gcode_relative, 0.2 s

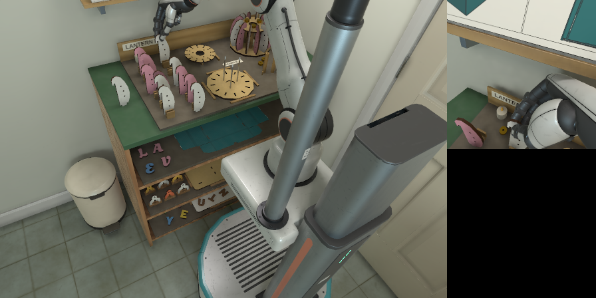R 818 121 1017, -5 43 -90, 100 9 -1, 1, tips 21 55 176, 34 78 178, 9 77 178, -14 60 79, -31 60 72. Base. Camera -336 526 1699, 55 -37 -75, -49 -87 7

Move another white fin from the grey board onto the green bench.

G91 G1 X0.4 Y-29.6 Z0.1 A0.0 B0.0 C0.0 S0.0
